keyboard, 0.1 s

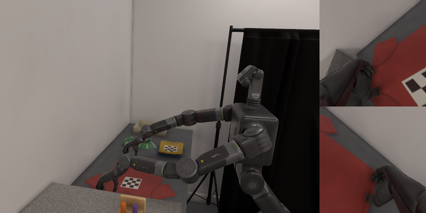R -161 741 1402, 0 100 0, -99 0 17, 43, tips 15 18 124, 21 76 125, 4 76 125, -12 76 122, -28 79 109. L -227 740 1019, 0 100 0, 99 0 -17, 44, tips 15 -18 124, 21 -76 125, 4 -76 125, -12 -77 122, -28 -79 109. Base. Camera 760, 1 26 97, 100 -6 0

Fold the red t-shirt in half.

R> d1 s1 L> d1 w1
